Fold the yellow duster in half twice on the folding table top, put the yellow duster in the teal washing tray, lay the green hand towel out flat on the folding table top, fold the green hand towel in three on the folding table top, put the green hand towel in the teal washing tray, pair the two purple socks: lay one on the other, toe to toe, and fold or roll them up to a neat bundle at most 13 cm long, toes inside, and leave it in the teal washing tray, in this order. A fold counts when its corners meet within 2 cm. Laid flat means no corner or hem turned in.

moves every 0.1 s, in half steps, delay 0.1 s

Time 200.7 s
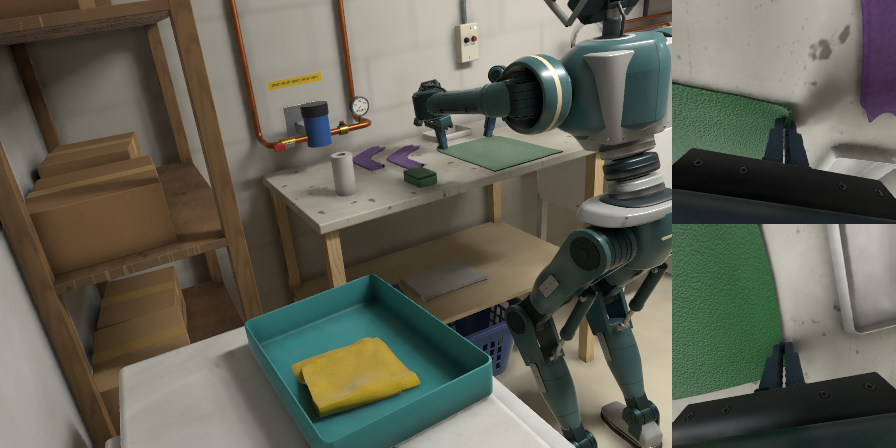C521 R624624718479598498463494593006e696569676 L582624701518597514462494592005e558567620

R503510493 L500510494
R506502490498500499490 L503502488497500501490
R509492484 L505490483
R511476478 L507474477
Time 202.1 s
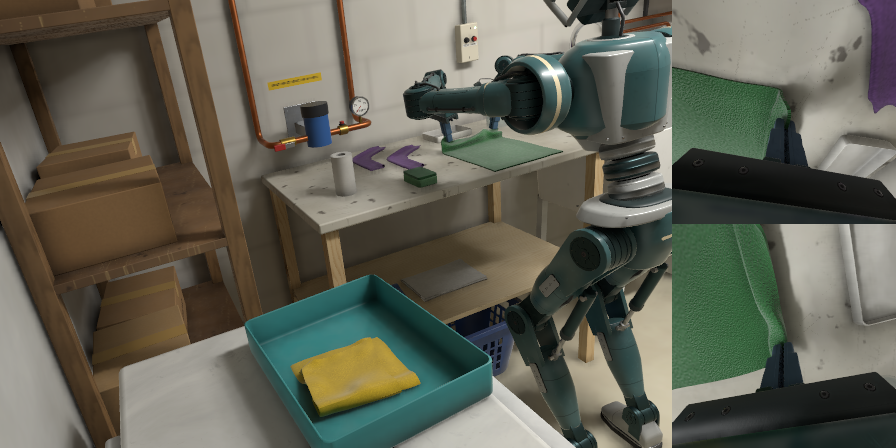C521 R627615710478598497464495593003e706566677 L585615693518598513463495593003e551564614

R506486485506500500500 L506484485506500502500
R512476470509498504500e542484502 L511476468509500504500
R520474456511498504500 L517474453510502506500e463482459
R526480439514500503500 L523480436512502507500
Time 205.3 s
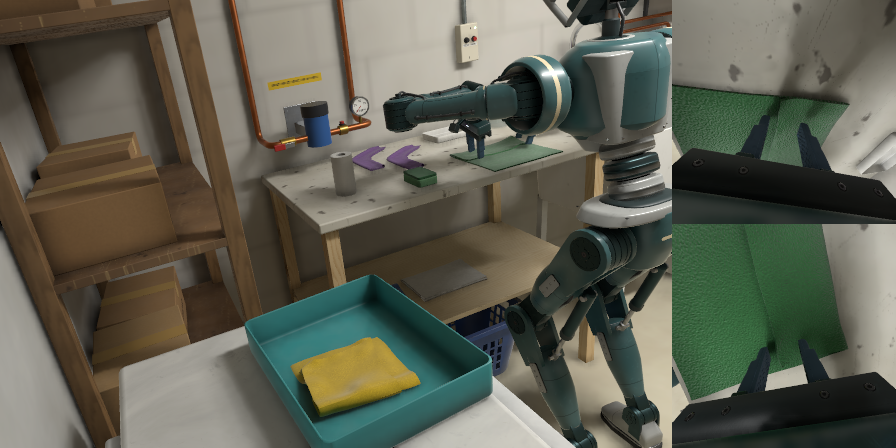C521 R642619673472595514464476590040e732567675 L599619656510595529464476590040e535565592

R512472470487500488500 L513472468483498500500
R511466468490502481500 L513466468482498508500
R511464468497504475500 L513466468481498516500
R514468460497502475500 L517470462481496516500
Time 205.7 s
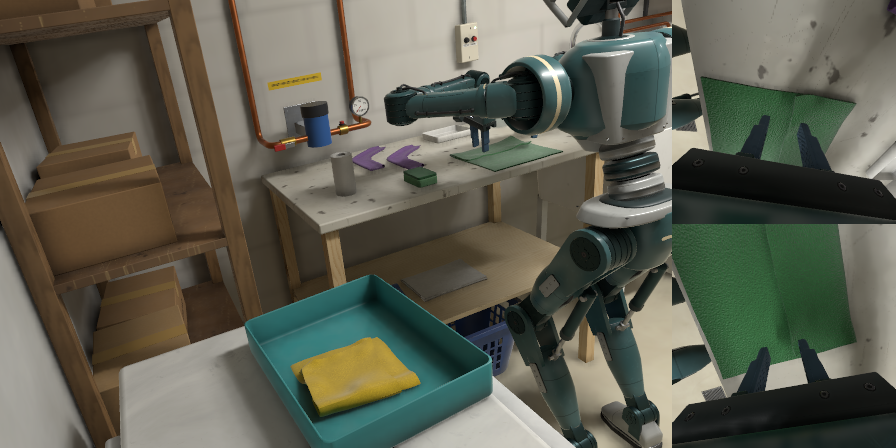C521 R644613667483598509463486592040e729564676 L601613650506598518464486592040e536562595

R517478451496502479500 L521480452482496512500e520468530
R525492437491502484500 L525492439484498507500e509480514
R528504429489500489500 L526504429485500500500
R523508442490500494500 L524508441488500497500
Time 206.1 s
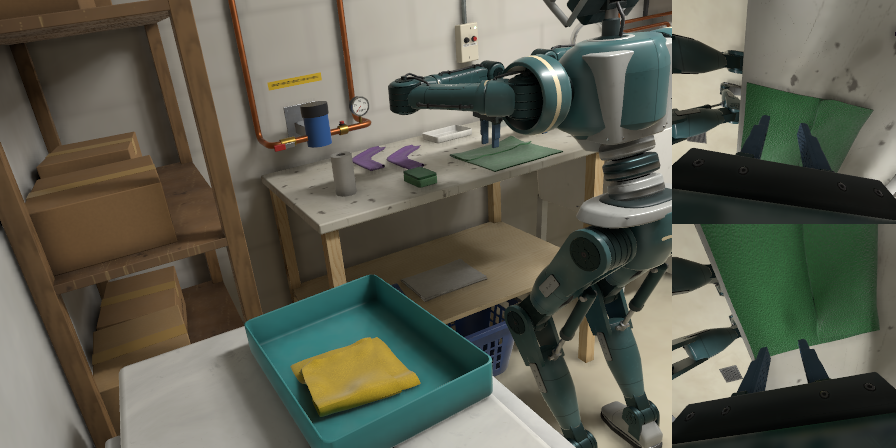C521 R649609655498600505463495593040e722559677 L606609638498600505463494593040e540556601

R516508461493500497500 L516506461493500497500
R507504481496500499500 L507504481
L502502494498500499500
hold
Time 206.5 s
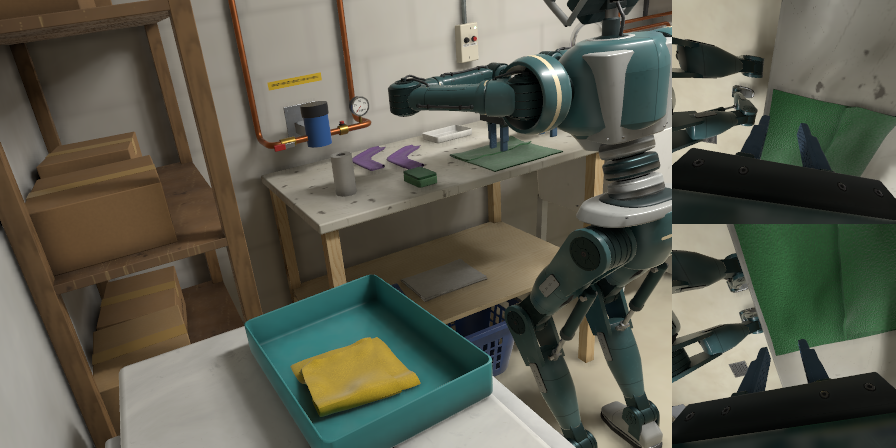C521 R652610647500600500463500593040e721560677 L609610630499600500463499593040e540558601

R500500500
hold
R503508497 L501508498
R506516496502498501500 L502516494
R511530494 L503528488502498501500
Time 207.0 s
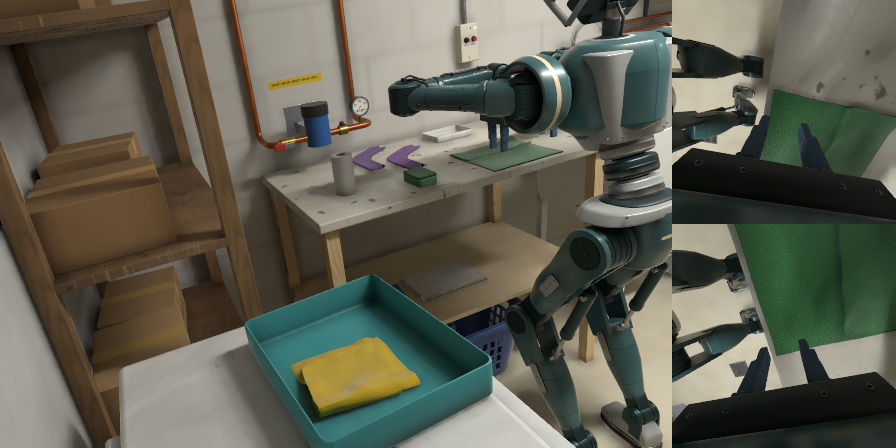C521 R652611647500600500463500593040e722561677 L609611630499600500463500593040e540558601

R514540491504498501500 L502538484504496501500
R512542492 L502542484
R509538495502498501500 L503540488503500499500
R505534498 L500534496502500501500
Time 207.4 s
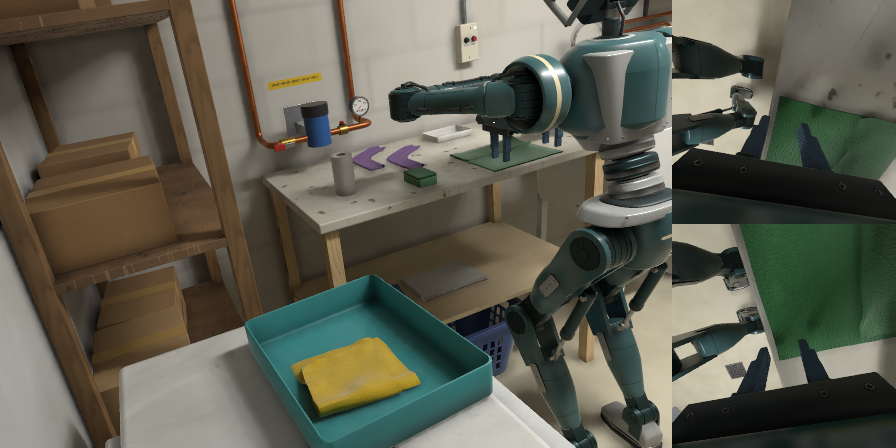C521 R655620645499600502461497592040e724566676 L610620627499600502461498592040e539563600

R503528499 L501526498
R500520500 L502518501
R500512500 L500512500
L500512500
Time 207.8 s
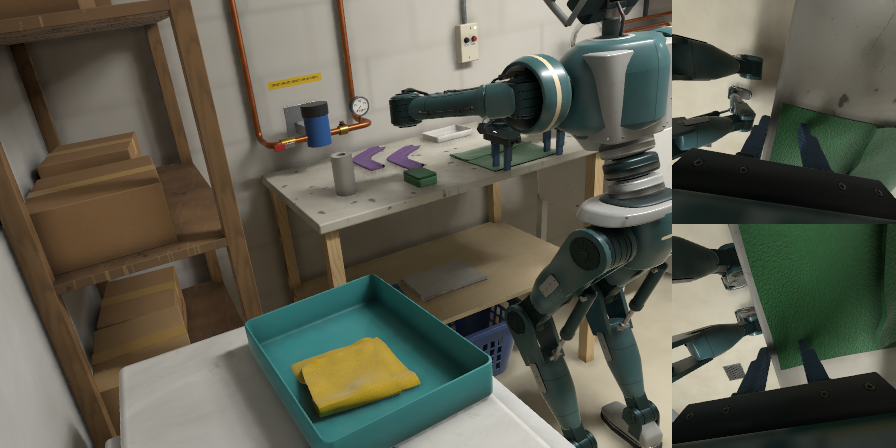C521 R656625645499600503461497592040e724568676 L610624626498600503461496592040e539565600

hold
hold
R499510504498500499492 L499510504496500499492
R497510507498500499484 L497510507496500499484
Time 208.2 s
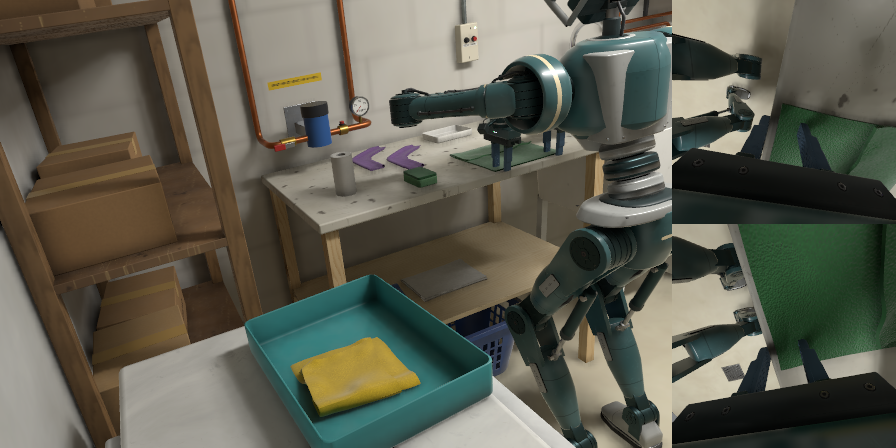C521 R655625645498600504461496592040e724568676 L610624626498600504461496592039e539565600

R497510507 L498510506
R498510506495500496490 L499512504494500498490
R497510507491500494490 L498512506491500494500
R496510509489500496490e502498501 L494512509490500494490
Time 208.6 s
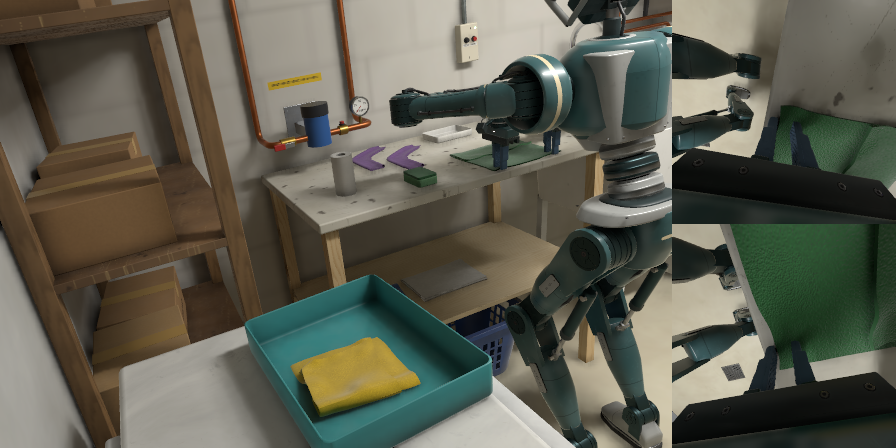C521 R655625647499600503461497592020e724568676 L609624628499600503461497592019e539565600

R496512511489500496490 L494512510489500496500
R497512514491500496492 L493514512488500497493
R496512516493500497493 L493514512493500497493
R497514514496500499494 L493516512498500499494
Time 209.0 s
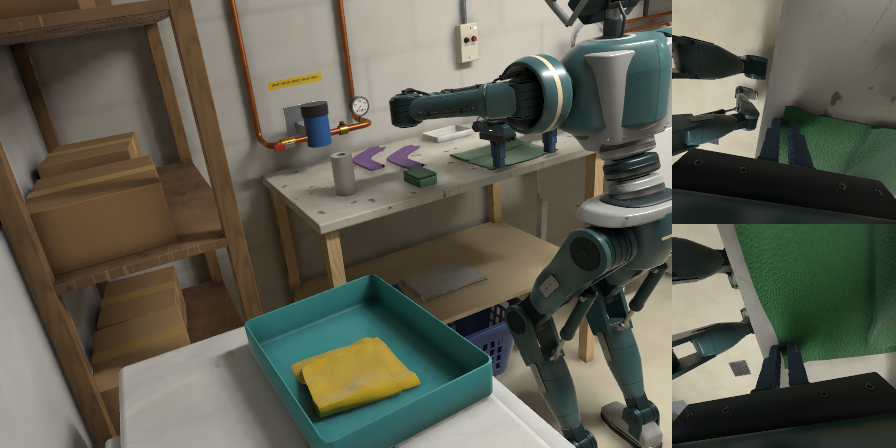C521 R654624648502600496461504592011e724567676 L609624629502600496461505592011e539566600

R497514512500500500495 L494514510499500502494
R498512510500502500495 L494512510497500501495
R497504514499502497495 L492506514e501494503
R494494521499500497495 L489494517
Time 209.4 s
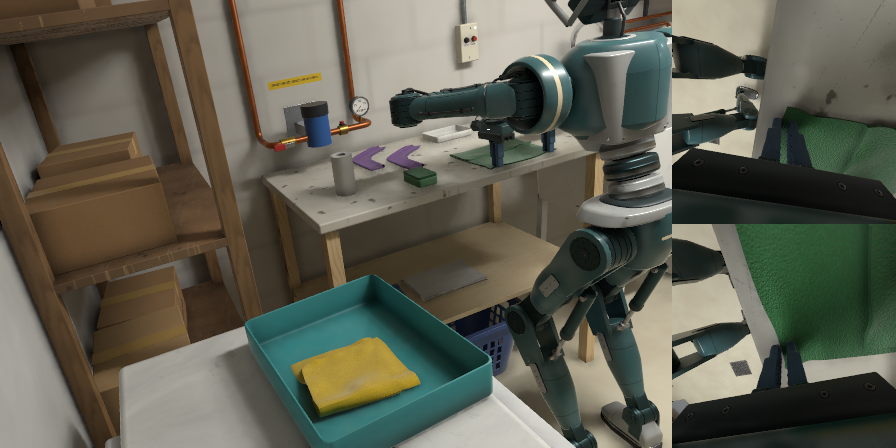C521 R653623650502600495461505592007e724567676 L608623631502600495462505592008e539565600

R490480526500500500500 L488480525
R488468530 L486470529
R490470524 L490470524
R491474516 L493474517
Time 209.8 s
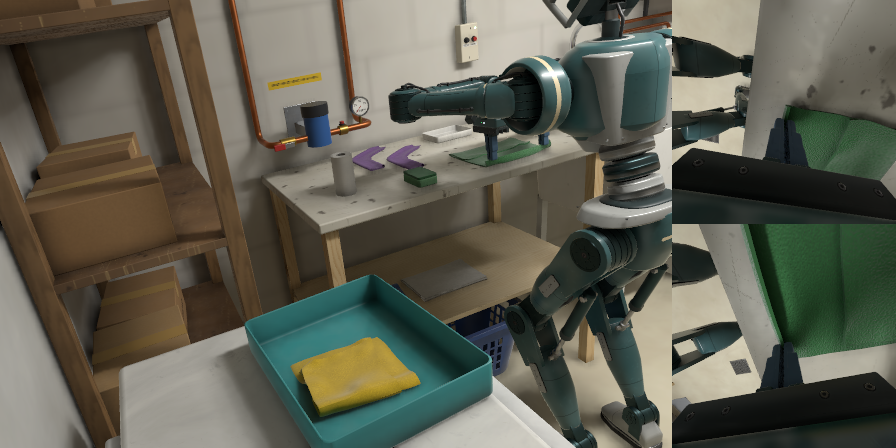C521 R651618655502600495461505592003e723565677 L605618636502600494461506592004e539562600

R495486507 L496486509
hold
hold
R497494507498500499500 L498494506
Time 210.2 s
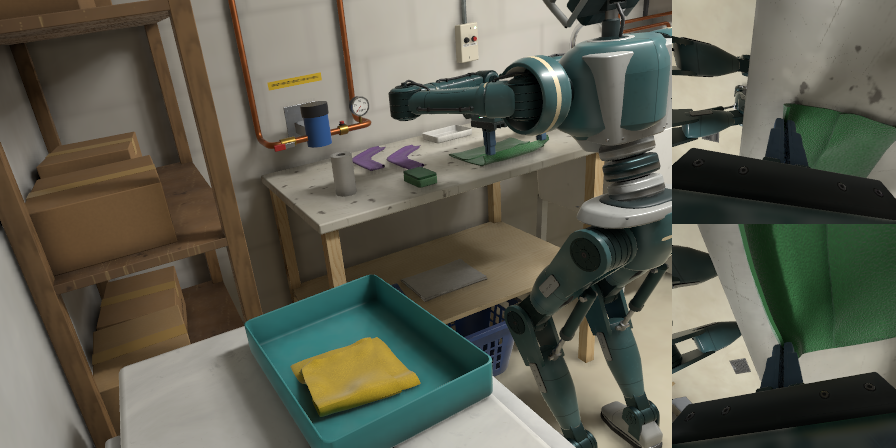C521 R651616656502600495461505592003e723563677 L605616638502600494461506592003e540561601

R494488515496500499500 L493488512498500499500
R489480528494500498500 L488480523494500498500
R485474542491500496500 L484472535491500496500
R480472556489500496500 L478472549489498496500
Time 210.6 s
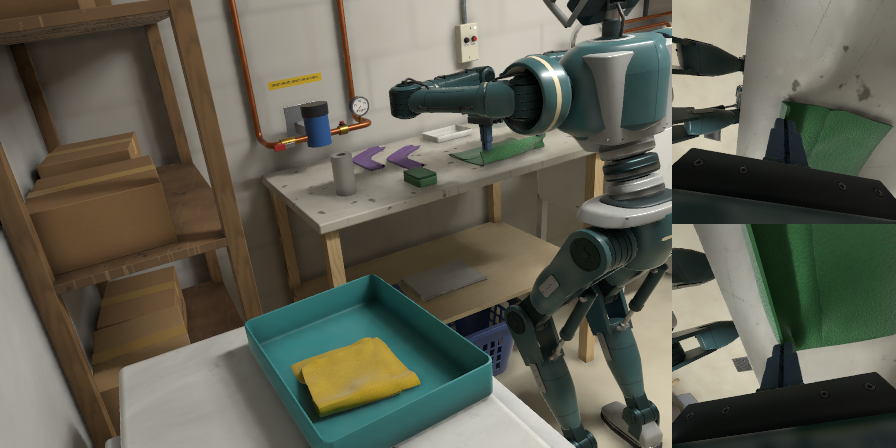C521 R648611663504599490461511592003e721561677 L602611643504599491461510592004e541559602

R473478567487500495500e468488504 L474480561487498495500
R469492572487500495500e460492503 L471492568489500496500
R468506574489500496500e452500502 L470504570491500496500
R471516572491500496500e451508500 L471514566491500496500
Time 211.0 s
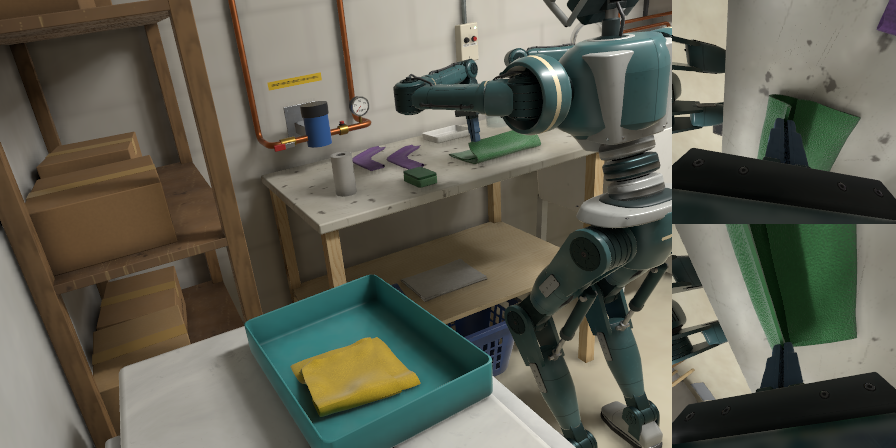C521 R642609678508598481462521590003e712560678 L596609657508598481461520590003e545559608

R474520565494500498500e453508498 L475520561493500497500
R479522552496500499500 L480524550496500499500
R484522539 L483522536498500499500
R490518526501500498500 L488516523498500499500
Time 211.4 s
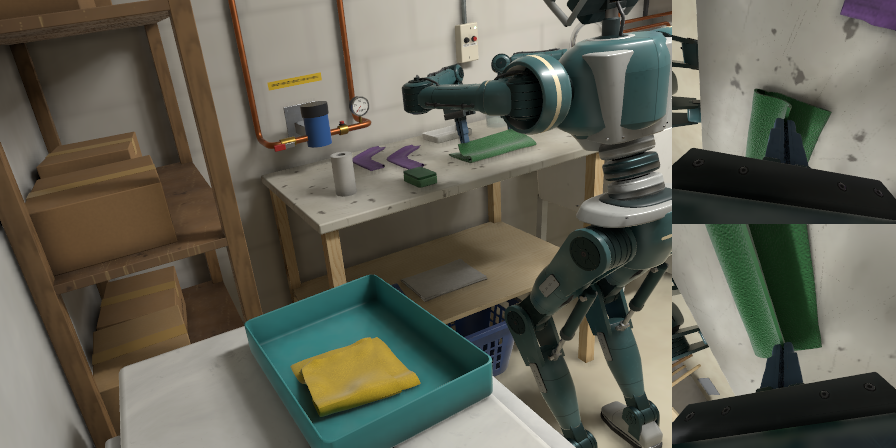C521 R637613690510597476462526589003e702562677 L592613669510597477462525589003e551561615

R494512515 L494510515
R498506506500500500500 L498506506
hold
hold
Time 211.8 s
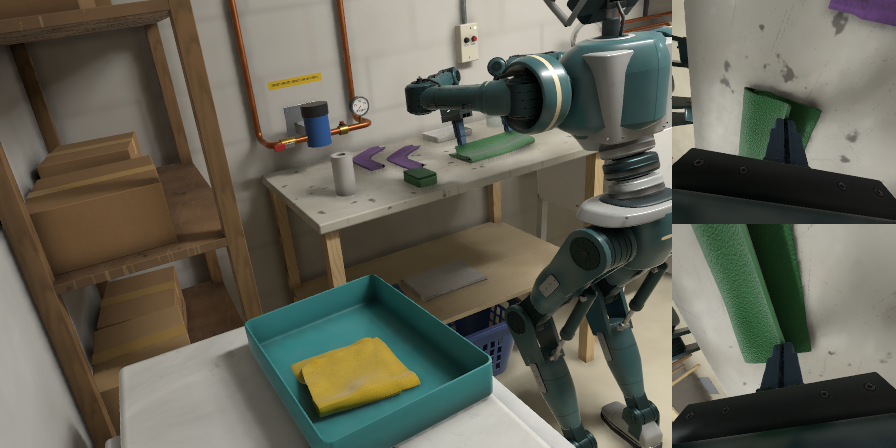C521 R636615692510597476462526589003e700563677 L591614671510597477462526589003e552561616

hold
R500502504 L497504507
R500506511 L496508516
R499516513 L496516520499502502500
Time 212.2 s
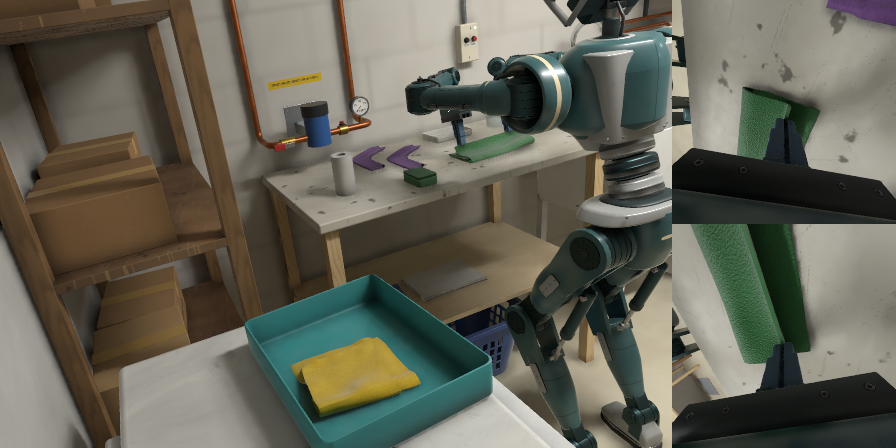C521 R636615693510597476462526589003e700563677 L591615672510597477462525589003e553561616

R499522514 L494520519
R497518512 L494518515
R497510507500500500537 L496512509500500500537
hold
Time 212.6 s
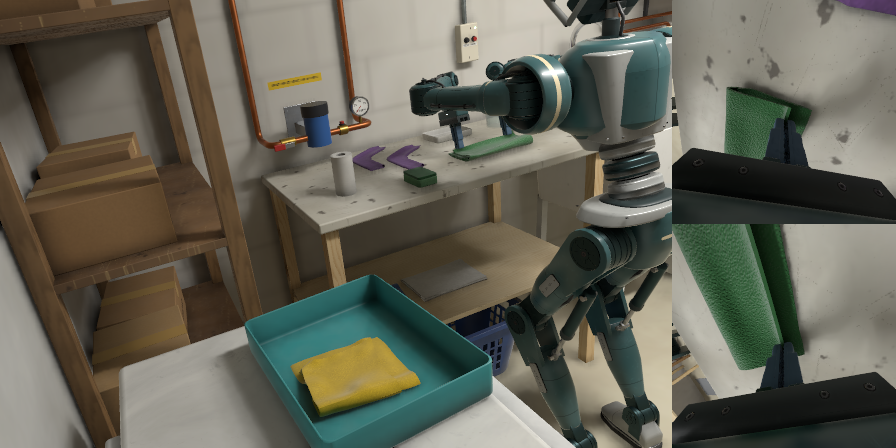C521 R635619695510597476462526589004e698564677 L590619675510597476463526589006e556563618

R500502500
hold
hold
hold
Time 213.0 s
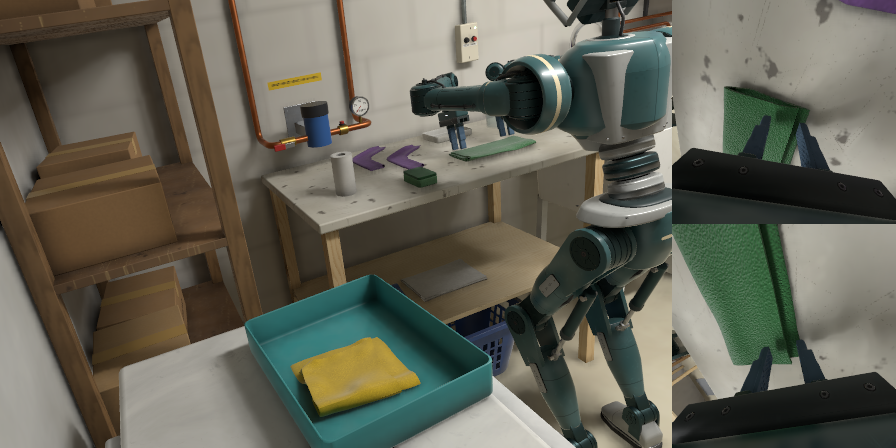C521 R635619696510597476463526589040e698565677 L590619676510597476463526589040e556563619

R499500502 L499500502
R498496506504500501500 L498496506502500501500
R495488513507498503500 L495490513506500502500
R490478520511500504500 L494478521513500505500
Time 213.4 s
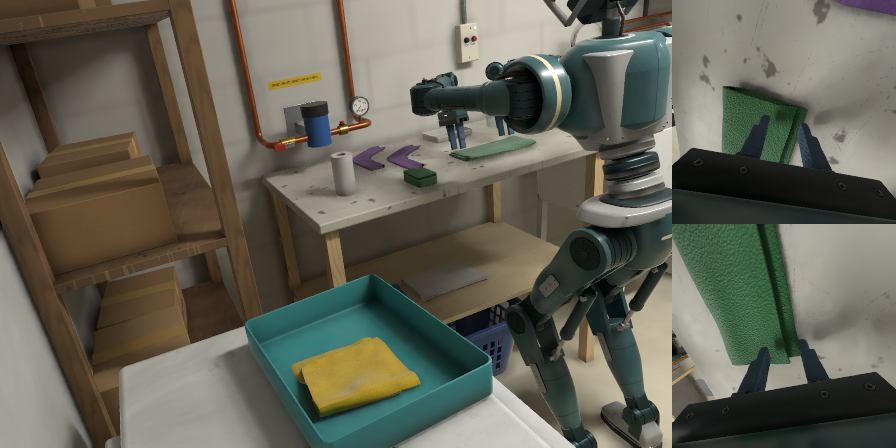C521 R635618697509597478462524589040e698564677 L589618677509597477462524589040e556563619

R485470522517500507510 L496468526519500507510
R481460514522500509500 L503460525522500509500e492470493
R480456507524500510509 L510458519524500510509e490468492
R483464500519500507500e513474501 L511464511519500507500e492474493
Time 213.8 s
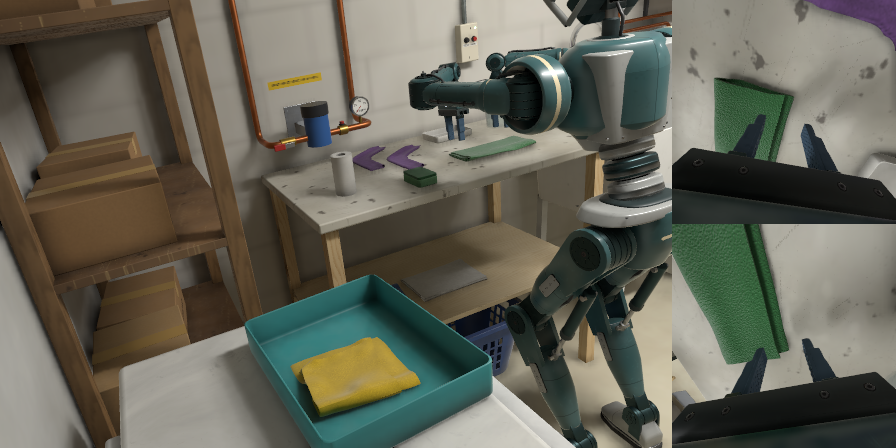C521 R631610700503600494461506592054e700559677 L590610682502600494461506592055e555557618

R490476498513500505500 L509476506513500505500
R496488499 L506490502
hold
R498500499 L500500500
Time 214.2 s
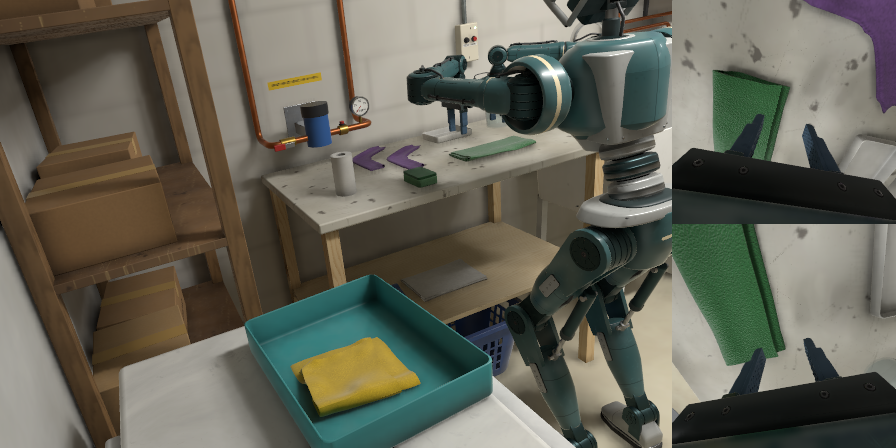C521 R629606700500600500461500592054e701556677 L591607683500600500461500592055e554555617

hold
hold
hold
R500510496498500499500 L503510499496500499500
R499522493494502498497 L505522498493500497497
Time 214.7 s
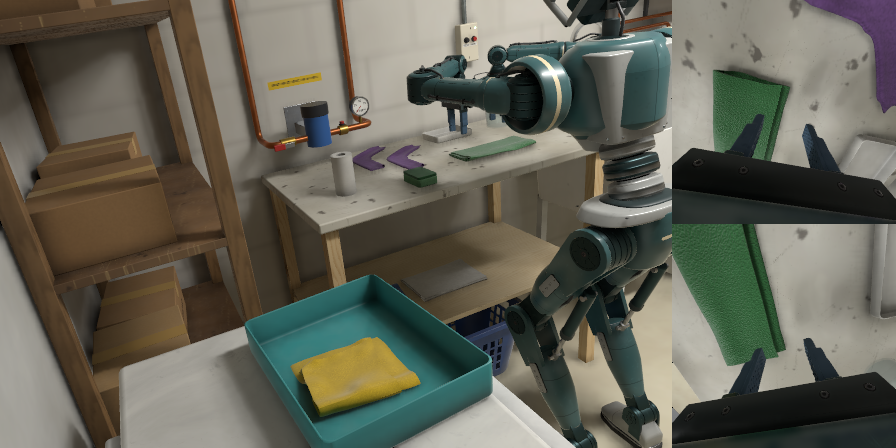C521 R629607700500600500461500592054e701557677 L591607683500600500461500592055e555555617

R498538488487502495500 L510538496487502495500
R499550482483502493500 L513548494483502493500
R498552484485500494500 L513552494485500494500
R500548489489500496500 L510548496489500496500
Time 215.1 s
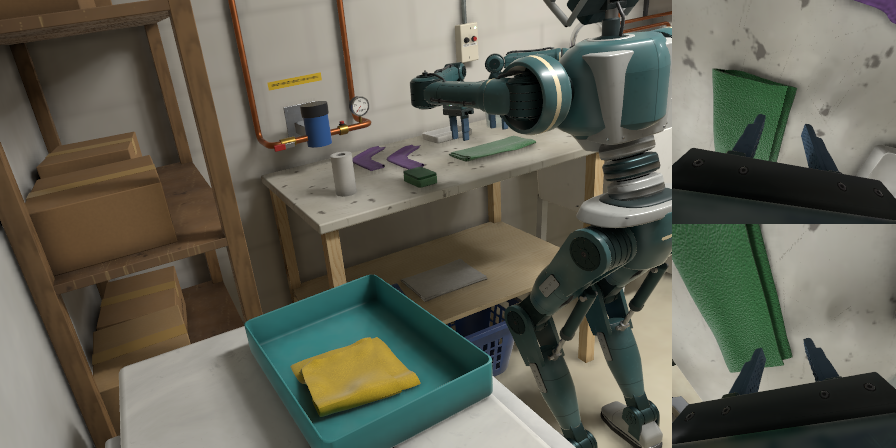C521 R629614697504600491462509592054e698561677 L593614682504599491462510592052e557559620

R500540494 L505540498
R499532497498500499500 L503532499498500499500
R500522500 L500520500
R500514500 L500514500
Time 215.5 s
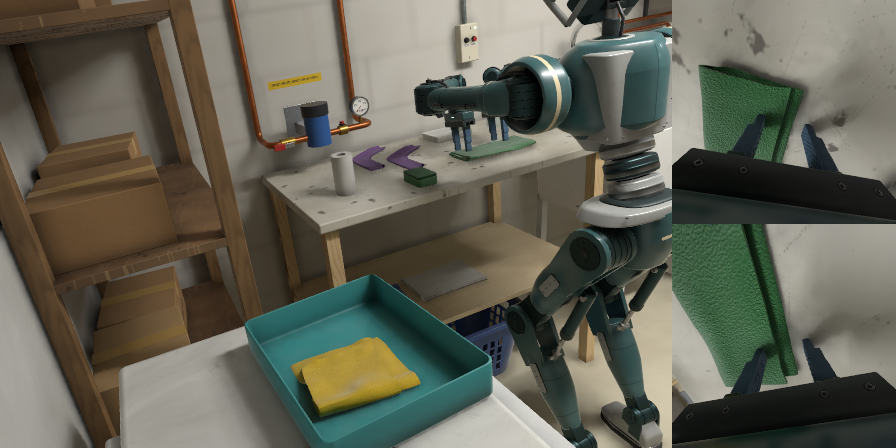C521 R629624696506599486462515591051e696567676 L594623681506599485462516591052e560565621

R500510500 L500512500
hold
R500510500
hold
R500510500500500500490 L500512500500500500489
R501512496 L501512496
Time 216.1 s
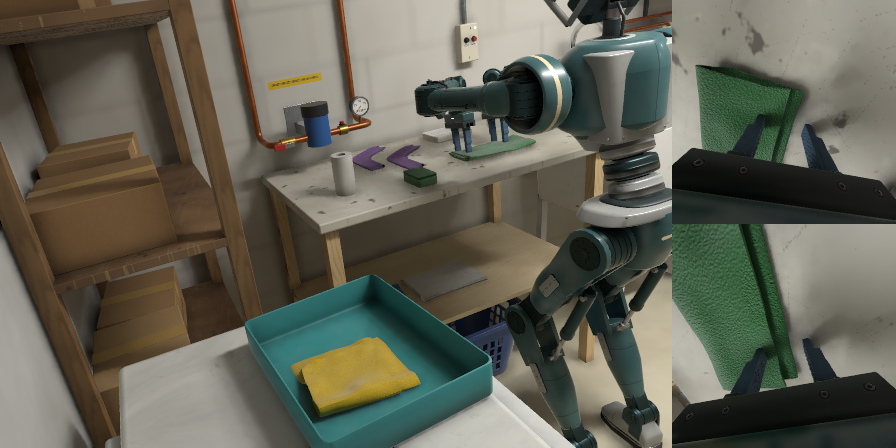C521 R629624696506599486462515591051e696567676 L594624681506599486462515591052e560565621

R504514491498500499480 L504512491498500499481
R506514491500502500500e512498503 L504514491500500500500
R504516495502502501490 L503514493502500501490
R506516491502500501490 L504516491502500501490
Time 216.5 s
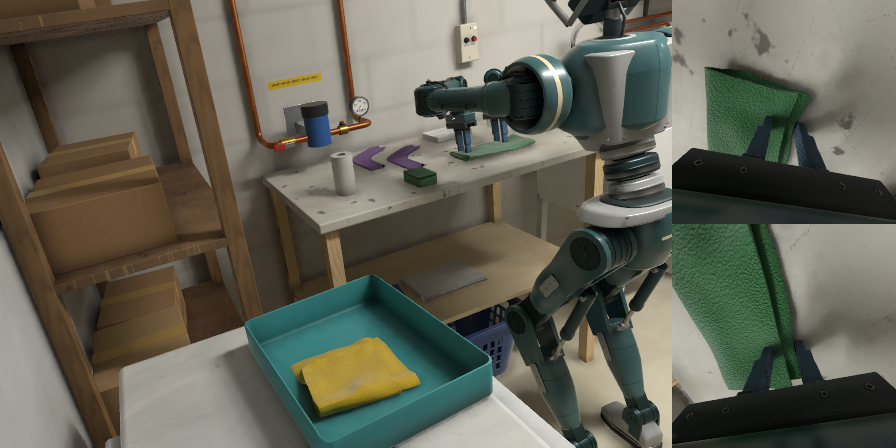C521 R629624694506599486463516591032e697566676 L595624680506599485462516591032e559565621

R506518490504500501490 L503518488504500501490
R506520490514500503490 L503520486511500504490
R507522488521500506490 L504522484520500510490e472494478
R509524484516500504490 L505524483514500508491e479496483
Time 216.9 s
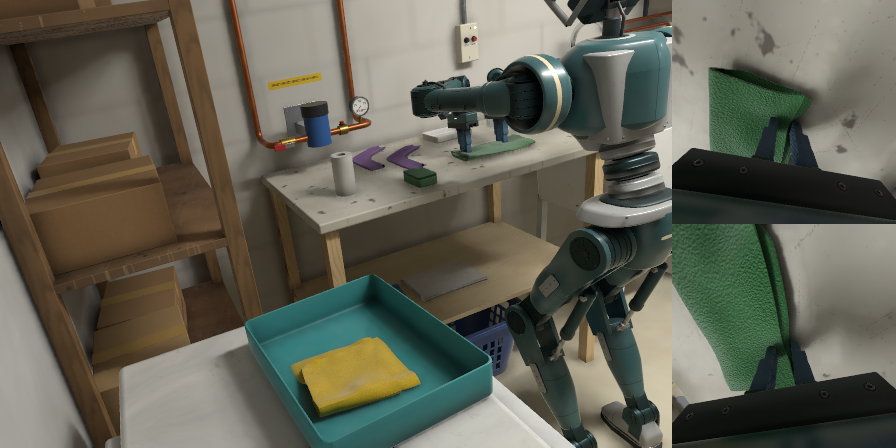C521 R630623692502600494462507592017e703565677 L596623678503600493462507592016e554563617

R510526485504500500492 L503526482503500503493e487506488
R508526490499500497492 L501526486497500501493e494512493
R509524493497500497493 L499524487496500500494e497512497
R512518492497500497494 L499518487496500500494
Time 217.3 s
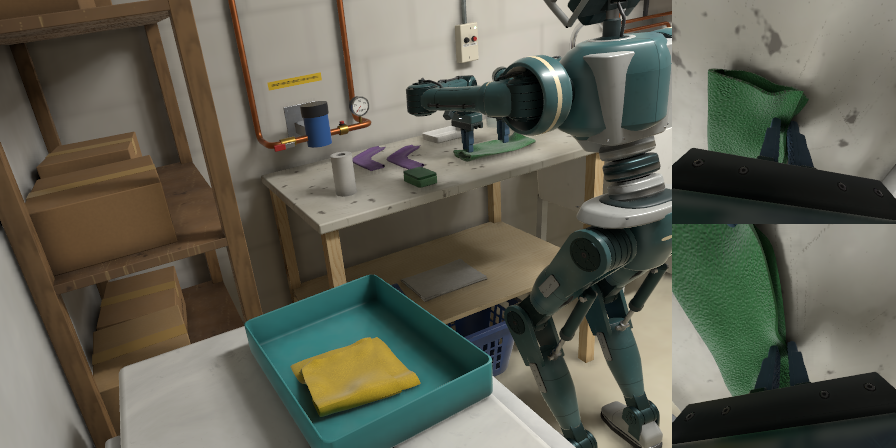C521 R630623690499600499462500593012e705565677 L597623677501600500462500593012e553563616

R513508488500500496494 L499508482497500501495
R514490482503500497495 L499490480501498503500
R514470475504500500500 L503470475503498503500
R516456472506500500500 L507452473505500504500
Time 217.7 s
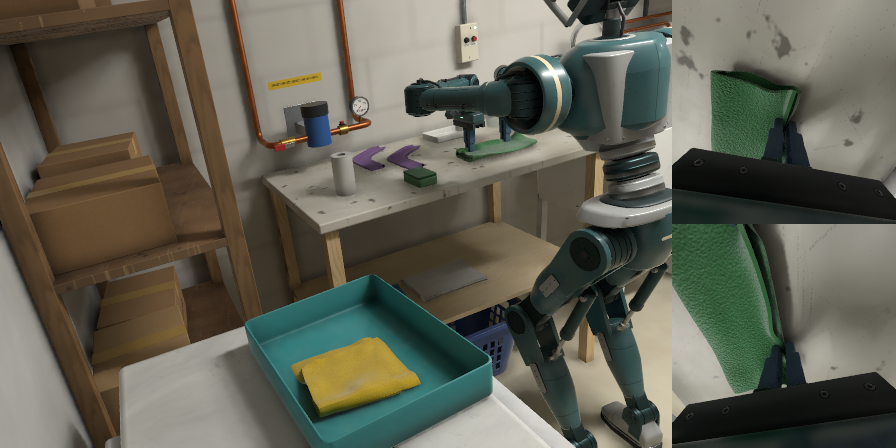C521 R632620687499600501462499592006e708563678 L598620673500600500462500593006e550561614

R512450475506500502500 L509448473506500502500
R509462482504500501500 L508460480506500502500
R506476490503500499490 L503476488
R502490494 L500490496
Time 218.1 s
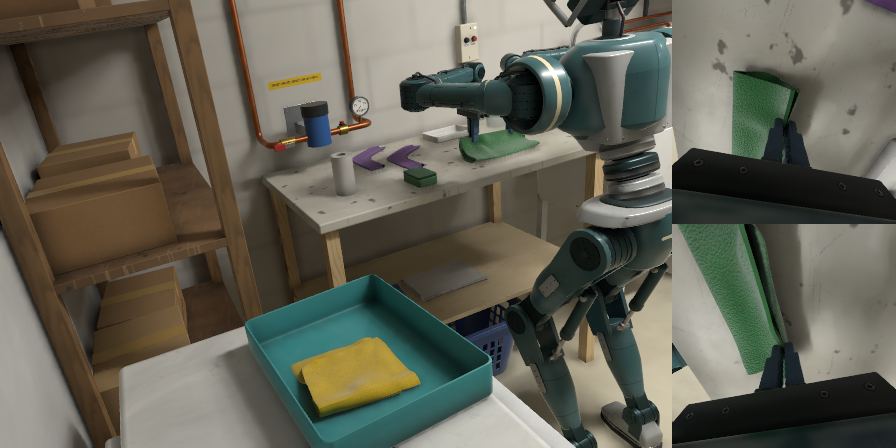C521 R634612682498600504462495592005e711559678 L600611668498600505462495592006e548557611

R501498498500500500500
L500500500
hold
R503500499
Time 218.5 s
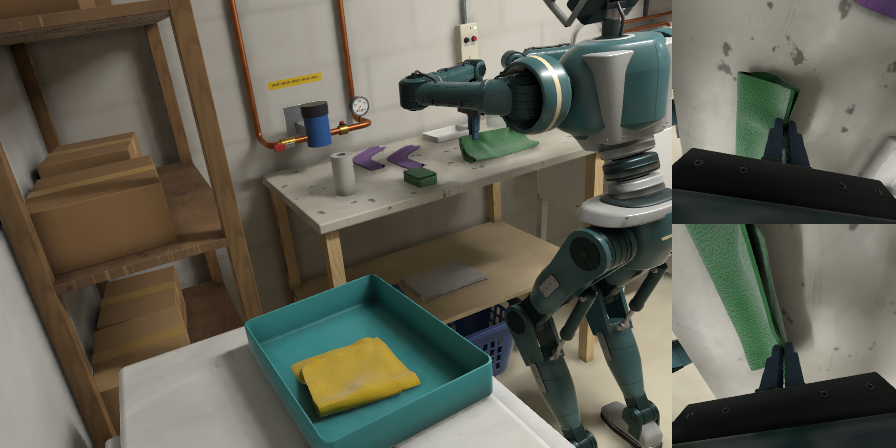C521 R634610682498600505462495592005e711559678 L600610667498600504462495592006e548557611

R504490495 L503490497
R507476492 L507476492e499482497
R514456486e512472498 L515456484498500499500e504472501
R521436480498502499500e514462497 L521438480e506468502
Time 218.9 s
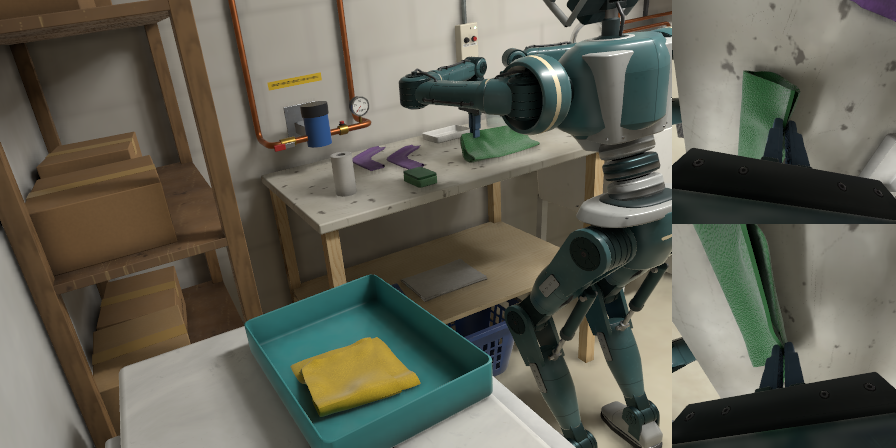C521 R636606680498600505462495592005e713555678 L601606666498600504462495592006e548553611

R528420474496502499500e517460496 L525422476498500499500e508460501
R529410471494500498500e517458494 L528412473496500499500
R530406469e516452491 L529408471496502499500
R530408469497500497500e519436486 L529410471496502499500
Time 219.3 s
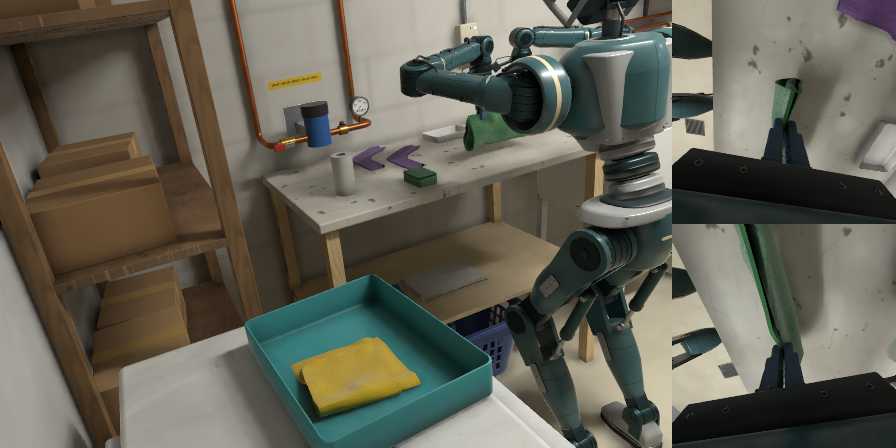C521 R641588675498600503463497593005e717546676 L607588661499600503462497593006e551544612

R526418472497500497500e518432481 L528418473
R522430477496500499500e517438479 L524430477496500499500e519444497
R517450483496500499500e512458486 L517452485e514452493
R511468489 L510470491
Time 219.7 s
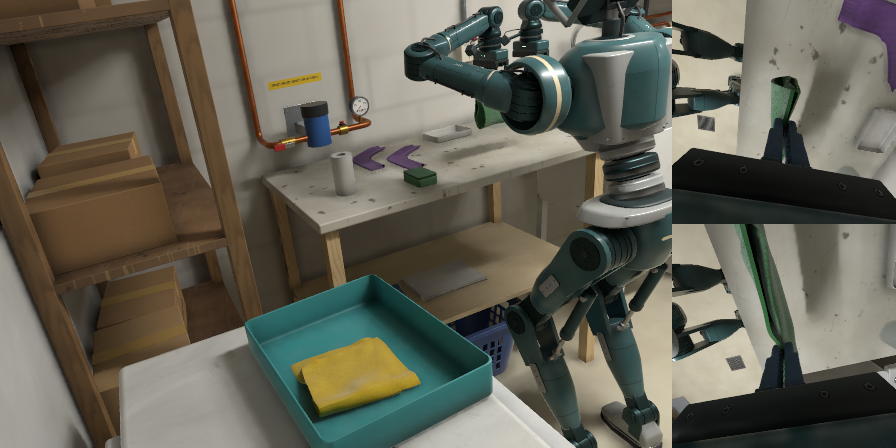C521 R647571669500600501463499593005e721533672 L613571655500600501463499593006e554533611

L503486497
R500496500 L500496500
R500500500
hold
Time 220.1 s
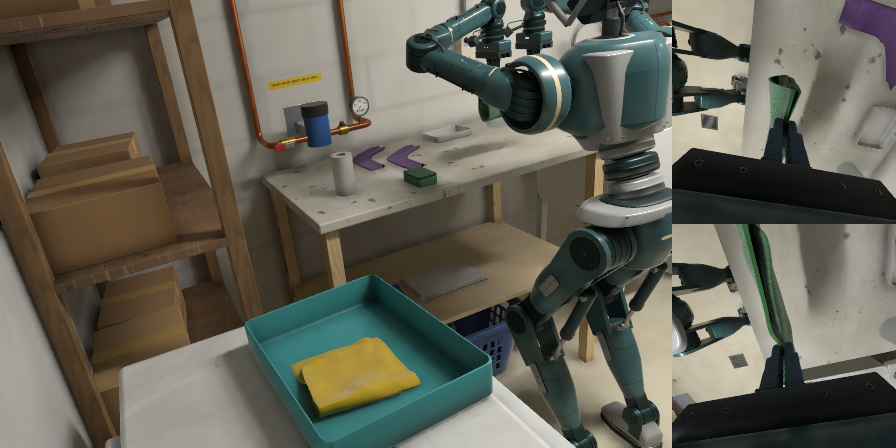C521 R648568668500600500463500593005e721532672 L614568654500600501463500593006e555532611

hold
hold
hold
hold
